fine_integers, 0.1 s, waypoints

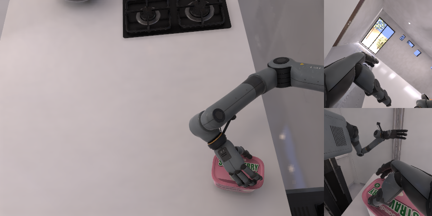R 426 -91 119, -70 12 -71, -5 98 21, 68, tips 17 4 123, 27 89 125, 6 89 125, -16 90 121. L 452 223 273, 47 -86 -19, -88 -47 -3, 96, tips 17 13 122, 29 -106 124, 6 -107 125, -18 -107 121. Camera 671 247 1166, 3 -49 -87, -100 6 -7
42576,-9053,11905,1607,-23636,-2277,6832,1693,447,12341,2743,8923,12510,560,8936,12484,-1641,8966,12136,45233,22292,27307,17269,-10669,14571,9600,1684,1262,12196,2905,-10594,12350,560,-10686,12460,-1800,-10704,12098

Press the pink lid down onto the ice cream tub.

42575,-9010,11851,1420,-23646,-2104,6868,1637,421,12405,2769,8940,12509,560,8956,12486,-1634,8969,12152,45126,22256,27381,17259,-10679,14574,9600,1683,1261,12196,2905,-10594,12350,560,-10686,12460,-1800,-10705,12098
